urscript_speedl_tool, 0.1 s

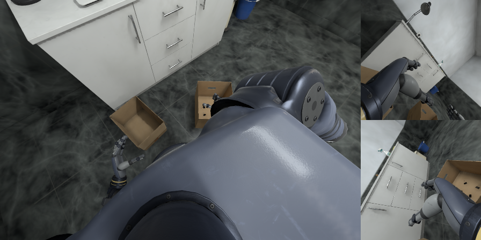R 174 607 361, -72 -1 69, 67 27 70, 96, tips 15 -12 123, 21 106 124, 4 106 125, -13 107 122, -28 104 102. L -212 546 81, 70 -8 71, 70 24 -67, 96, tips 15 12 123, 21 -106 124, 4 -106 125, -13 -107 122, -28 -104 102. Camera 1169, 0 93 36, 100 0 0

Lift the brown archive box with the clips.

speedl(in_tool([0.000, 0.001, 0.000, 0.00, 0.00, 0.00]), a=5) # right
rq_move(0) # right
set_thumb([0.000, 0.010, 0.000]) # right
set_index([0.000, -0.010, 0.000]) # right
set_middle([0.000, -0.010, 0.000]) # right
set_ring([0.000, -0.010, 0.000]) # right
set_little([0.000, 0.000, 0.000]) # right
speedl(in_tool([0.000, 0.000, 0.001, 0.00, 0.00, 0.00]), a=5) # left
rq_move(0) # left
set_thumb([0.000, 0.000, 0.000]) # left
set_index([0.000, 0.000, 0.000]) # left
set_middle([0.000, 0.000, 0.000]) # left
set_ring([0.000, 0.000, 0.000]) # left
set_little([0.000, 0.000, 0.000]) # left
